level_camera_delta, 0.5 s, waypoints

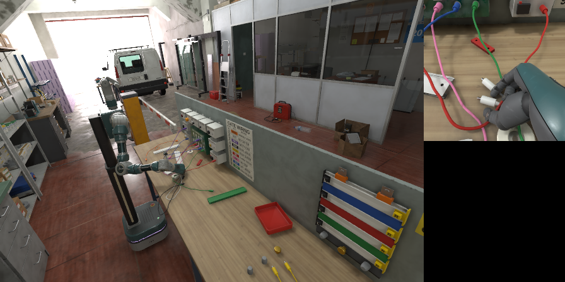R -345 886 1349, -15 81 57, 98 4 20, 11, tips 15 28 124, 15 65 125, 6 44 74, -10 40 66, -21 39 59. Base. Camera 1763, -5 44 90, 99 11 0

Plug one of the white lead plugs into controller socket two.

R500502500500500500501t500500500i500501500m500500500r500500500l500500499 B500500500
